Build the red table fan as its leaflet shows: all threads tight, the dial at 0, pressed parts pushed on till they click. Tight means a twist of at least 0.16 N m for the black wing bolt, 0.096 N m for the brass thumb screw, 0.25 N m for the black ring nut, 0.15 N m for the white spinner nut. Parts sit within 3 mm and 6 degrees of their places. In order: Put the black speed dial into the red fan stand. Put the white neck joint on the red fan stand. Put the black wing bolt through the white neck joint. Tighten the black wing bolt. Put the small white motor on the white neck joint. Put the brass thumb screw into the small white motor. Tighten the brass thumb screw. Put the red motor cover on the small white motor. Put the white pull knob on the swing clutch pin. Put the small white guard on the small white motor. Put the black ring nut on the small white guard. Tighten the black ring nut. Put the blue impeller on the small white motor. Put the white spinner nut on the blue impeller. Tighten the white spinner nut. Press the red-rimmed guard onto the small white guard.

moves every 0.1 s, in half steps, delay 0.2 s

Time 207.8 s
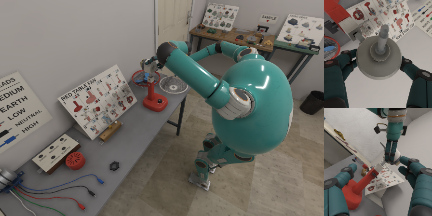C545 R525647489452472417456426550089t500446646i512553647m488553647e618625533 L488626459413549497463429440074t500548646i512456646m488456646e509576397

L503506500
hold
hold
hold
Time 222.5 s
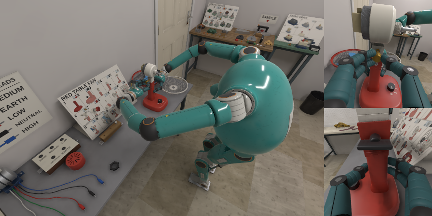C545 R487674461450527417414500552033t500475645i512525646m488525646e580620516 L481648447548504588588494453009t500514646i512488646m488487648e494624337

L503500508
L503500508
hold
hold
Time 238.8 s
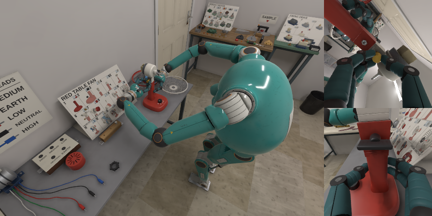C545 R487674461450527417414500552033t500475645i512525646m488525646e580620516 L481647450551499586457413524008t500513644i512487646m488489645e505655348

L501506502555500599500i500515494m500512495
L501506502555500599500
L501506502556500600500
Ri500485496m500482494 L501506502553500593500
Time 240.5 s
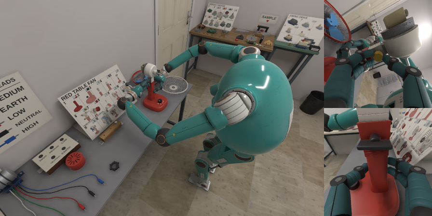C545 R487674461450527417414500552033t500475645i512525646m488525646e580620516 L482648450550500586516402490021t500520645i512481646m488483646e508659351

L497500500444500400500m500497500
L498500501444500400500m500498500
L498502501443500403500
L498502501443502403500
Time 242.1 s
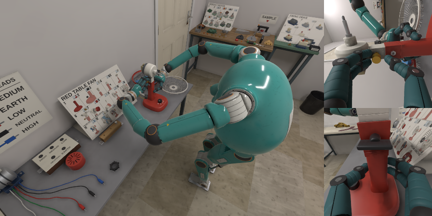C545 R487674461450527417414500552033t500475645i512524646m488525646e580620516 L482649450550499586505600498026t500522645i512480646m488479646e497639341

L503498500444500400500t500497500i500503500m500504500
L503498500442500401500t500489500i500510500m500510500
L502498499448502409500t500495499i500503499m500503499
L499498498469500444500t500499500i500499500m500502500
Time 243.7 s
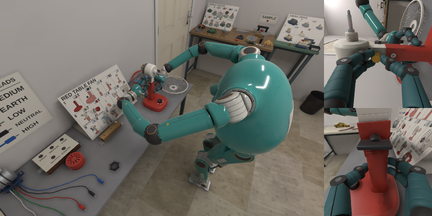C545 R487674461450527417414500552033t500475645i512524646m488525646e580620516 L481649450550499586481597512009t500512644i512486646m488488646e498641342

L500502500556500600500
L500502500555500599500
L500502500555500599500
L502502499556500600500
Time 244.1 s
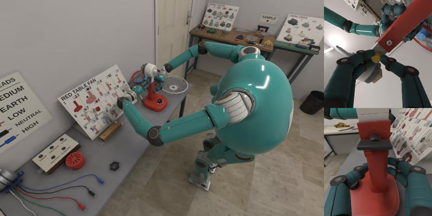C545 R487674461450527417414500552033t500475645i512524646m488525646e580620516 L481648450550499586419536547009t500512644i512486646m488488646e501647343

L503504500556500600500
L503504500555500599500
L503504500555500599500
L503506500556500600500
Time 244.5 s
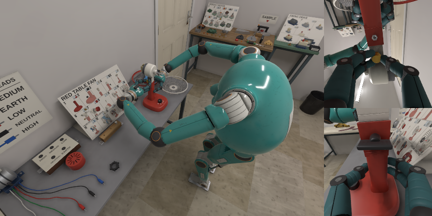C545 R487674461450527417414500552033t500475645i512525646m488525646e580620516 L481647450550499586424451544008t500513644i512486646m488488646e503652346

L503506500556500600500
L503506500555500599500t500481491m500512495
L503506500555500599500
L501506502556500600500
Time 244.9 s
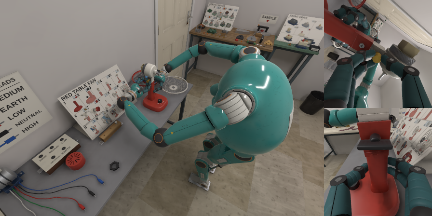C545 R487674461450527417414500552033t500475645i512525646m488525646e580620516 L482647450550499586474404514008t500513644i512487646m488489645e506657349

L501506502556500600500
L501506502555500599500
L501506502552500591500
L501506502533500558500
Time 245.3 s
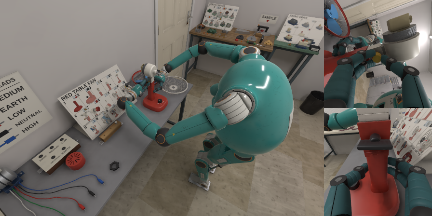C545 R487674461450527417414500552033t500475645i512525646m488525646e580620516 L482648450551499586547416472008t500513644i512487646m488489645e509660352

hold
hold
Lm500510496
Lt500485493i500511496m500508497
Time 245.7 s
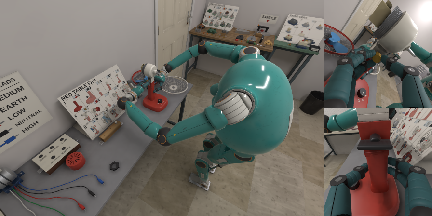C545 R487674461450527417414500552033t500475645i512525646m488525646e580620516 L482648449550499586566436461009t500513644i512487646m488489646e510661353

Lt500495498i500504499m500503499
L501504502500500500500t500501500i500499500m500499500
Lt500502500i500498500m500498500
L501502502495500494500t500502500i500496500m500496500
L500500503474502457500t500503500i500496500m500495500
L500498503452502418500t500505500i500494500m500494501
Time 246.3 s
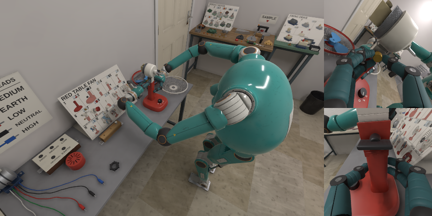C545 R487674461450527417414500552033t500475645i512525646m488525646e580620516 L482648450550499586565435461014t500517645i512484646m488487646e510662353

L498498501446500403500t500505500i500496500m500494501
L498500501444500400500
L498500501442500401500t500501500
L498500501442500401500
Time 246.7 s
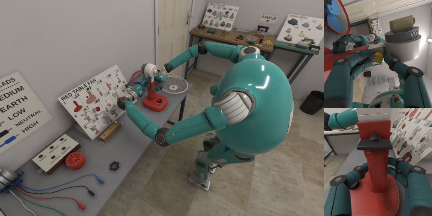C545 R487674461450527417414500552033t500475645i512525646m488525646e580620516 L482648450551499586506400495025t500522645i512480646m488481646e507658350

L498500501442500401500m500499500
L498502501442500401500
L498502501444500400500
L497502500445500401500
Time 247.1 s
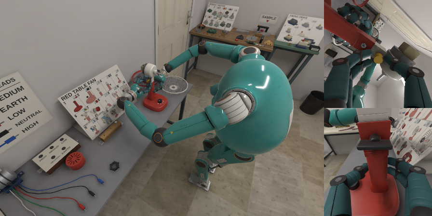C545 R487674461450527417414500552033t500475645i512524646m488525646e580620516 L481648450551500586432438540026t500522645i512479646m488479647e504654347

L497502500443500403500
L500502500442500401500
L500502500442500401500
L500500500444500400500
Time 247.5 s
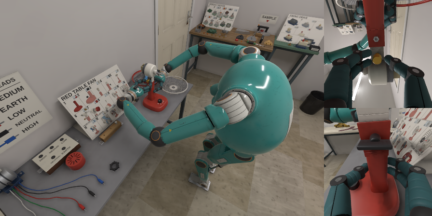C545 R487674461450527417414500552033t500475645i512524646m488525646e580620516 L481649450551499586414510551026t500522645i512479646m488479647e502649344

L500502500444500400500
L502502499443500403500
L502500499443500403500
L502500499444500400500
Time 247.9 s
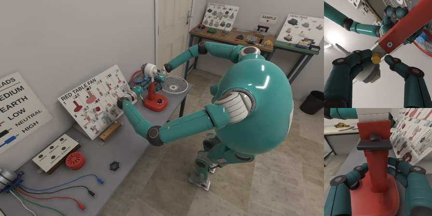C545 R487674461450527417414500552033t500475645i512524646m488525646e580620516 L481649450551499586452583529026t500522645i512479646m488479647e499643342

L502500499444500400500
L503500500442500401500
L503500500443500403500
L502500499445500401500t500497500i500503500m500504500
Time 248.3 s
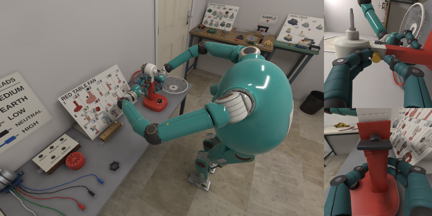C545 R487674461450527417414500552033t500475645i512524646m488525646e580620516 L482649450550500586524596487026t500522645i512479646m488479647e497637341

L500498500444500400500t500489500i500510500m500510500
L500498500447500407500t500493498i500505499m500505498
L500498500469500444500t500499500i500501500m500502500
L500500500489500481500t500498499i500502499m500502499
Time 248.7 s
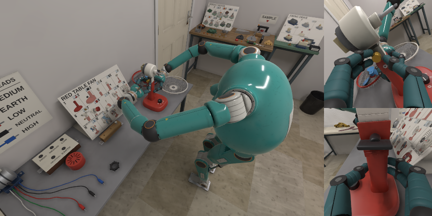C545 R487674461450527417414500552033t500475645i512524646m488525646e580620516 L482649450550499586580538454013t500515645i512485646m488486646e495631341

Lt500486495i500511497m500511497
Lt500478491i500517494m500517494
L500502500501500502500t500483493i500513495m500512496
L500500500506500508500t500482491i500515494m500512495
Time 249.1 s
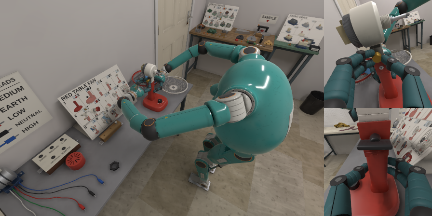C545 R487674461450527417414500552033t500475645i512524646m488525646e580620516 L482649450550500586581534453009t500513644i512486646m488489645e495630341

L500502500524500542500t500483492
L500502500544500577500t500484492
L498502501553500593500i500514494m500511495
L498502501555500599500
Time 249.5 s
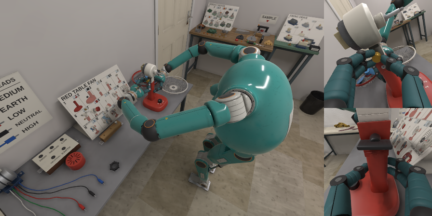C545 R487674461450527417414500552033t500475645i512524646m488525646e580620516 L482649450550499586566565462008t500513644i512486646m488489645e495633340

L498502501555500599500t500481490i500517493m500514494
L500502500555500599500t500479489i500519492m500515493
L500502500555500599500t500478488i500520491m500516492
L500502500555502599500
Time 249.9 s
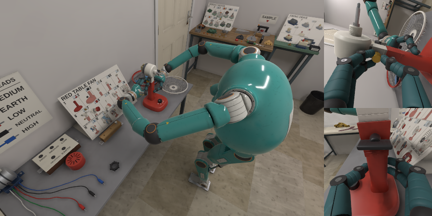C545 R487674461450527417414500552033t500475645i512524646m488525646e580620516 L482649450550499587491599506008t500512644i512486646m488489645e498639341

L500502500555502599500
L500502500555500599500
L502502499555500596500
L502504499554500597500
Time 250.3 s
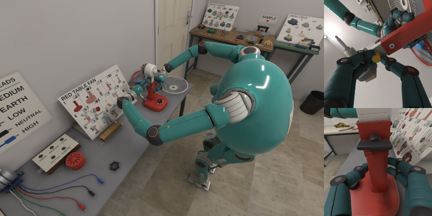C545 R487674461450527417414500552033t500475645i512524646m488525646e580620516 L481648450551499586435565539008t500512644i512486646m488489645e500645343

L502504499555500599500
L502504499555500599500
L502504499555500599500
L503506500555500599500
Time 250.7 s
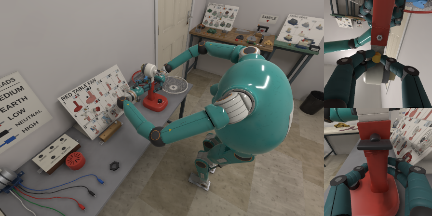C545 R487674461450527417414500552033t500475645i512525646m488525646e580620516 L481648450550499586415485550008t500512644i512486646m488489645e503650345

L503506500555500599500
L502506499554500597500
L503506500554500597500
L501506502555500599500
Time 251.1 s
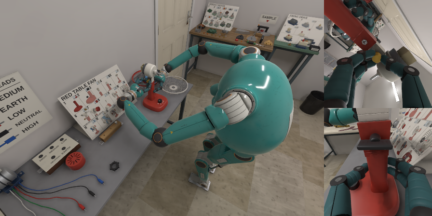C545 R487674461450527417414500552033t500475645i512525646m488525646e580620516 L482647450551499586453416526008t500513644i512487646m488490645e505655348

L501506502555500599500
L503506500554500597500t500476487m500514494
L500506500546500583500i500521490m500509496
L498506501539500566500m500505498
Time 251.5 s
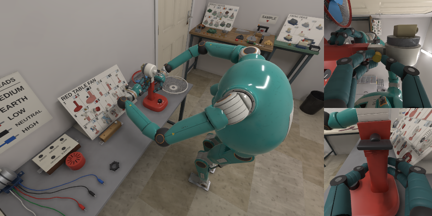C545 R487674461450527417414500552033t500475645i512525646m488525646e580620516 L482647450551499586524404485006t500513644i512485646m488495643e508659351

L498504501533500558500t500477487i500524489m500498501
L500504500529500553500t500478488i500523489m500496502
L498504501519500533500
L498502501507500512500t500480489m500494503
